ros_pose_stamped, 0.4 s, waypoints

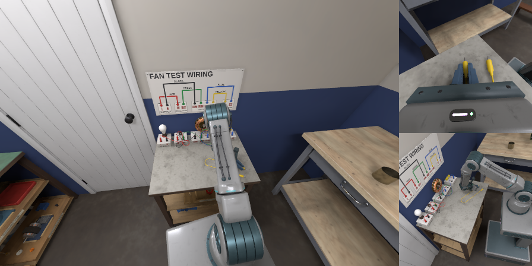R 413 -275 15, -48 -63 -61, -80 60 0, 11. Base. Head -16 42. Camera 4 128 771, 72 -20 -67, -27 -96 0
pose: {position: {x: 0.4125, y: -0.2754, z: 0.0152}, orientation: {x: 0.401, y: -0.803, z: 0.197, w: 0.394}}
gripper: {position: 0.0112}
base: {forward: 0.0000, left: 0.0000, turn_left: 0.000}
head: {pan: -0.273, tilt: 0.733}

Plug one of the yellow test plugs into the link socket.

pose: {position: {x: 0.4138, y: -0.2749, z: 0.0252}, orientation: {x: 0.409, y: -0.801, z: 0.198, w: 0.390}}
gripper: {position: 0.0000}
base: {forward: 0.0002, left: 0.0000, turn_left: -0.001}
head: {pan: -0.274, tilt: 0.730}
